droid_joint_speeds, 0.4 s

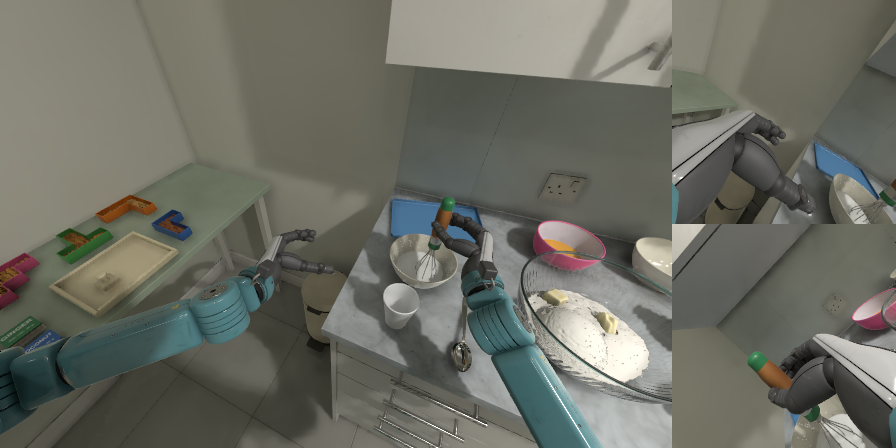R joints 16 17 -26 106 -30 -28 137, 579 -117 193, 69 72 -1, 72 -69 3, 22, tips 16 33 123, 21 70 126, 4 70 126. L joints 24 49 -51 126 -16 -48 144, 488 129 152, 54 -77 -35, -82 -57 0, 90, tips 15 6 125, 21 -100 126, 4 -99 126. Torso joints 403. Base. Head 12 41. Camera 122 16 558, 74 15 -66, 20 -98 0

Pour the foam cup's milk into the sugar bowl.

[0.06, -0.23, -0.05, -0.11, -0.14, -0.03, -0.05, 0.92, 0.000, 0.000, 0.000, 0.000, 0.000, 0.000, 0.000, 0.000, 0.000, 0.00, -0.01, 0.00, 0.01, 0.00, -0.02, -0.01, 0.06, 0.000, 0.000, 0.000, 0.000, 0.000, 0.000, 0.000, 0.000, 0.000, -0.001, 0.000, 0.000, 0.000, 0.00, 0.00]
